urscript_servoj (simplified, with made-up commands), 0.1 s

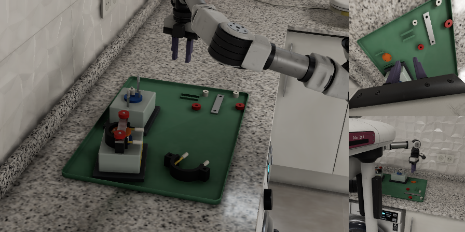R joints -32 107 86 89 74 95 35, 766 -136 1064, 0 0 -100, -100 7 0, 33. Torso joints 664. Base. Camera 255 1425 1762, 28 -83 -48, -94 -34 5
servoj([-0.5544, 1.8602, 1.4931, 1.5550, 1.2839, 1.6536, 0.6171])
rq_move(179)
set_torso([0.664])
set_base([0.000, 0.000, 0.0000])

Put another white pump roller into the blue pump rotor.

servoj([-0.5093, 1.8249, 1.4928, 1.6432, 1.3109, 1.6235, 0.7402])
